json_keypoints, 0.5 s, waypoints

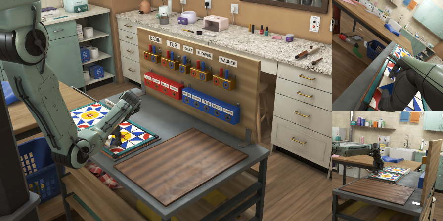R 541 125 41, -4 3 -100, 34 94 2, 25, tips 23 25 129, 22 86 131, 8 53 77, -13 51 68. Base. Camera -563 -786 893, 78 44 -45, 48 -88 -4
{"arm": {"points": [545.3, 121.5, 160.5, 533.2, 103.9, 40.3, 548.3, 146.4, 41.0], "thumb": [22.7, 25.4, 129.4], "index": [22.2, 86.0, 131.0], "middle": [8.3, 53.2, 76.8], "ring": [-13.3, 50.6, 68.1]}, "base": [0.0, 0.0, 0.000]}

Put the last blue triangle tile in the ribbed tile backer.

{"arm": {"points": [553.0, 135.7, 147.8, 544.2, 126.1, 27.6, 554.3, 154.3, 28.3], "thumb": [23.1, 33.6, 127.0], "index": [23.4, 76.3, 127.8], "middle": [8.3, 53.2, 76.7], "ring": [-14.3, 51.4, 67.4]}, "base": [0.0, 0.0, 0.002]}
